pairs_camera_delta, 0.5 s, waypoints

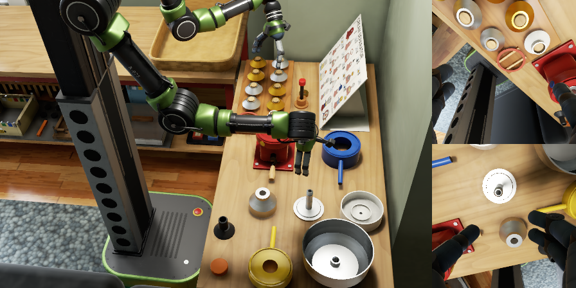R 278 60 1590, 10 70 70, -33 69 -64, 56, tips 0 -37 145, 12 36 147, -12 36 147. L 196 -334 1958, -17 80 57, 58 55 -60, 115, tips 0 67 145, 12 -66 147, -12 -66 147. Base. Camera 2190, -9 -69 -72

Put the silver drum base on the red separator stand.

R: position x=-4 y=-1 z=-1 rotation rx=+0.0 ry=+0.1 rz=-0.1 grip=+1 thumb thumb_x=+0 thumb_y=+0 thumb_z=+0 index index_x=+0 index_y=+0 index_z=+0 middle middle_x=+0 middle_y=+0 middle_z=+0 | L: position x=-4 y=-1 z=-2 rotation rx=+0.1 ry=+0.1 rz=-0.1 grip=+1 thumb thumb_x=+0 thumb_y=+0 thumb_z=+0 index index_x=+0 index_y=+0 index_z=+0 middle middle_x=+0 middle_y=+0 middle_z=+0 | base forward=+19 left=+4 turn_left=+0.3
